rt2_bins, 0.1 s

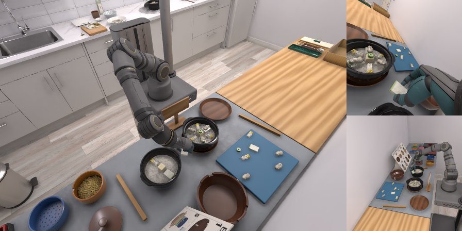R 456 -154 114, -11 13 -98, 75 66 1, 14, tips 13 20 105, 13 56 106, 6 36 59. Base. Camera 748 -409 727, -56 40 -72, 62 79 -5

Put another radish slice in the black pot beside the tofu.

0 118 115 124 128 128 128 255 128 128 128 128 128 128 128 128 128 128 128 128
